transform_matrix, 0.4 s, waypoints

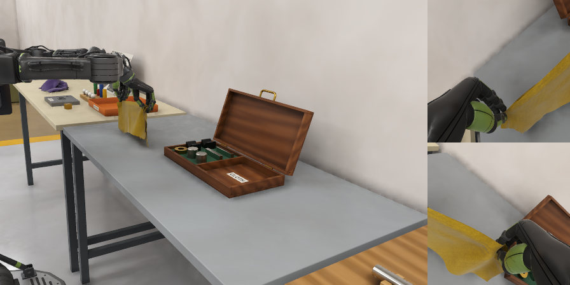R 588 -64 158, 6 -1 -100, 100 -3 6, 0, tips 11 53 118, 21 55 125, 4 60 126, -12 52 122, -28 53 110. L 590 177 158, 6 -1 -100, -100 3 -6, 0, tips 15 -38 124, 21 -52 126, 4 -53 125, -12 -47 122, -28 -49 109. Base. Camera -63 -1556 522, 53 79 -29, 84 -55 4
right matrix: 0.027 0.998 0.058 0.588 1.000 -0.027 -0.010 -0.064 -0.008 0.058 -0.998 0.158; gripper: 0.000; thumb: 0.011 0.053 0.118; index: 0.021 0.055 0.125; middle: 0.004 0.060 0.126; ring: -0.012 0.052 0.122; little: -0.028 0.053 0.110
left matrix: -0.031 -0.998 0.058 0.590 -1.000 0.031 -0.005 0.177 0.003 -0.058 -0.998 0.158; gripper: 0.000; thumb: 0.015 -0.038 0.124; index: 0.021 -0.052 0.126; middle: 0.004 -0.053 0.125; ring: -0.012 -0.047 0.122; little: -0.028 -0.049 0.109
base: 0.000 0.000 0.000

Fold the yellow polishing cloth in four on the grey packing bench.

right matrix: 0.027 0.990 0.135 0.539 1.000 -0.027 -0.007 -0.063 -0.003 0.135 -0.991 0.123; thumb: 0.020 0.074 0.104; index: 0.019 0.034 0.115; middle: 0.005 0.046 0.119; ring: -0.012 0.051 0.122; little: -0.028 0.054 0.110
left matrix: -0.031 -0.991 0.133 0.541 -1.000 0.030 -0.007 0.178 0.003 -0.133 -0.991 0.121; thumb: 0.015 -0.040 0.124; index: 0.020 -0.050 0.125; ring: -0.012 -0.048 0.122
